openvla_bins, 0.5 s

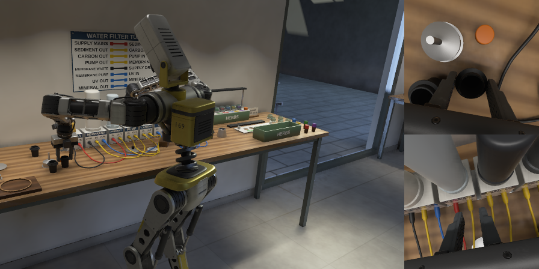R -432 -89 1988, -35 68 64, 80 -13 58, 24. L -658 112 1697, -17 88 44, 80 -13 58, 47. Base. Camera 727, 7 -95 -31

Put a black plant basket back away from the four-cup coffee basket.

128 128 128 128 128 128 56 129 113 122 128 130 128 104 128 128 128
